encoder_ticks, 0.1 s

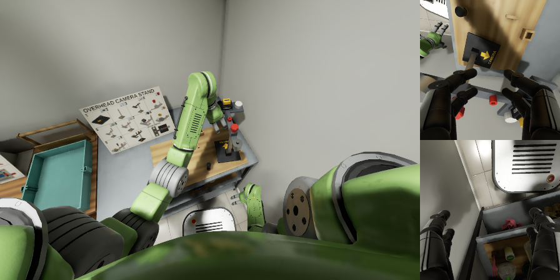R joints 21 -21 -2 82 161 68 50, 216 -249 647, 0 0 -100, 0 100 0, 126, tips 18 -74 147, 18 74 147, -18 74 147, -18 -74 147. L joints -30 7 59 62 126 152 -7, 500 -95 1132, 12 -25 -96, 93 36 2, 43, tips 19 30 147, 18 -29 147, -18 -29 147, -18 30 147. Torso joints 829. Base. Head -7 59. Camera 100 -10 1660, 51 -7 -85, -13 -99 0
2285,1806,2020,2982,3883,2827,2620,126,18,-74,147,18,74,147,-18,74,147,-18,-74,147,1702,2129,2723,2750,3485,3781,1965,43,19,30,147,18,-29,147,-18,-29,147,-18,30,147,829,0,0,2048,1965,2716

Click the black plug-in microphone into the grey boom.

2284,1805,2020,2983,3882,2829,2621,126,18,-74,147,18,74,147,-18,74,147,-18,-74,147,1686,1973,2777,2841,3481,3756,2067,43,19,29,147,18,-29,147,-18,-30,147,-18,30,147,829,0,0,2048,1965,2716
